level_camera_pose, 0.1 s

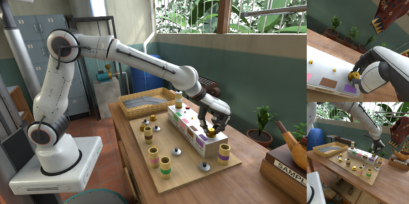R 230 435 621, -1 100 1, 99 1 12, 23, tips 22 44 176, 34 88 178, 9 87 178, -14 61 80, -31 59 72. Base. Camera 568, -3 42 91, 100 7 0
R558609405499600501599501512023t500500500i500500500m500500500r500500500l500500500 B500500500

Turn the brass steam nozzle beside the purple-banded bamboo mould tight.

R558608405500600500600500495008t502514496i499494498m500494497r500501500l501500500
